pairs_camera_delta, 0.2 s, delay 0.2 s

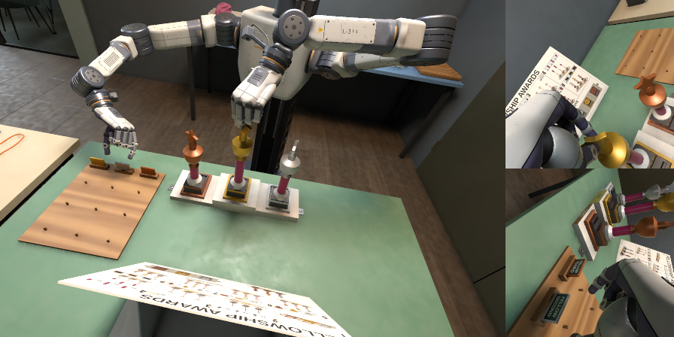R -419 -49 771, -18 97 16, 98 18 -2, 38, tips 15 10 124, 15 83 126, 6 44 74, -10 40 66, -21 39 59. L -21 -108 600, -11 71 70, 65 -48 59, 0, tips 12 -39 123, 17 -55 125, 7 -43 70, -9 -40 62, -21 -39 56. Base. Camera 1417, 12 -71 -69

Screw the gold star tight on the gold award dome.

R: position x=+0 y=+0 z=+0 grip=+1 thumb thumb_x=+0 thumb_y=+0 thumb_z=+0 index index_x=+0 index_y=+0 index_z=+0 middle middle_x=+0 middle_y=+0 middle_z=+0 ring ring_x=+0 ring_y=+0 ring_z=-1 little little_x=-1 little_y=+0 little_z=+0 | L: position x=+0 y=+0 z=-1 rotation rx=-5.7 ry=+33.6 rz=+33.5 thumb thumb_x=+2 thumb_y=-9 thumb_z=-4 index index_x=+2 index_y=+10 index_z=-4 middle middle_x=+0 middle_y=+0 middle_z=-2 ring ring_x=+0 ring_y=+0 ring_z=-2 little little_x=+1 little_y=+0 little_z=-2 | base forward=+0 left=+0 turn_left=+0.0
